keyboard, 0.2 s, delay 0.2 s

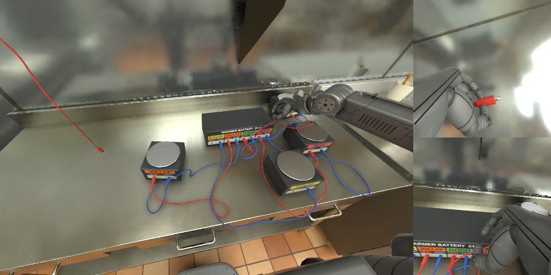R 262 355 481, -53 84 11, 17 -2 99, 9, tips 14 24 91, 15 55 92, 5 37 63, -8 34 55, -18 33 49. L -463 -271 357, 33 -40 85, 84 -28 -46, 3, tips 13 -28 90, 15 -48 91, 5 -38 53, -9 -36 47, -18 -35 43. Base. Head -10 45. Camera 566, 0 71 71, 100 0 0

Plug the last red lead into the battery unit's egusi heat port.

L> a7 f38 w8 k3 e1 x3
